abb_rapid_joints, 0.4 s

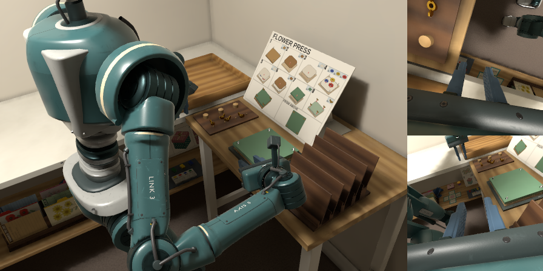R joints -39 34 33 120 -68 79 -83, 267 -277 184, 31 87 -38, 94 -33 1, 32. L joints 50 51 -78 112 -121 81 -32, 373 205 66, 1 0 -100, -100 5 -1, 30. Torso joints 488. Base. Camera -212 -779 793, 45 66 -60, 78 -61 -9
T_ROB_R: MoveAbsJ [-39.2,34.4,32.6,119.6,-68.1,78.9,-82.5], vmax, fine, tool0;
T_ROB_R: g_MoveTo 31.7;
T_ROB_L: MoveAbsJ [50.2,50.7,-78.5,112.2,-120.7,80.8,-31.7], vmax, fine, tool0;
T_ROB_L: g_MoveTo 29.9;
Set_torso [487.8];
Set_base [0.0,0.0,0.0];

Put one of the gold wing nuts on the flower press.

T_ROB_R: MoveAbsJ [-39.2,34.4,32.6,119.8,-68.1,78.9,-82.5], vmax, fine, tool0;
T_ROB_L: MoveAbsJ [50.1,50.8,-78.5,112.3,-120.6,80.7,-31.7], vmax, fine, tool0;
Set_base [55.8,-56.5,-0.1];
